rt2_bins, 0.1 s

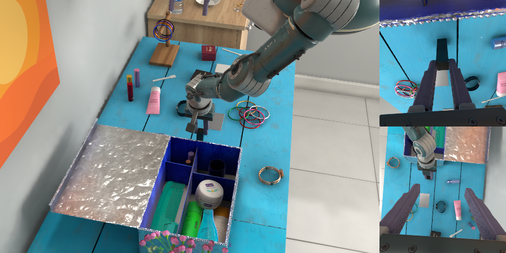R 344 -74 441, 1 41 -91, 100 0 1, 80. L 279 -9 76, -1 -34 -94, 100 -1 -1, 21. Camera 134 1084 1041, 12 -75 -65, -98 -19 4

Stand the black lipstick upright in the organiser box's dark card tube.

0 128 128 128 128 128 128 0 128 128 137 128 128 128 198
